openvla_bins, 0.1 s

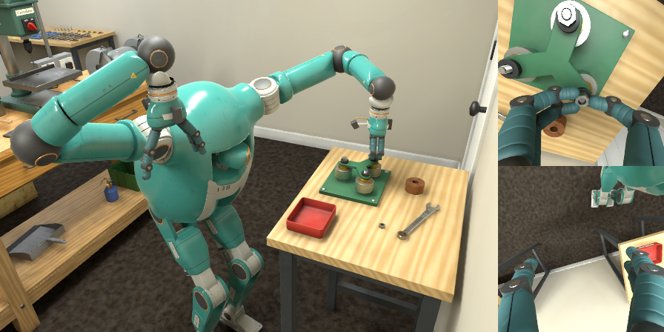R -168 -15 903, 5 86 50, 68 -40 62, 126, tips 0 -75 146, 12 74 147, -12 74 147. L 409 -31 1320, 4 86 51, 14 -51 85, 11, tips 0 19 130, 12 -10 131, -12 -9 132. Base. Camera 1591, -5 -86 -50

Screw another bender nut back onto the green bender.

128 128 128 128 128 128 255 128 128 128 128 128 128 128 128 128 128 128 128 128 134 132 0 128 128 127 128 128 128 128 128 127 128 128 128
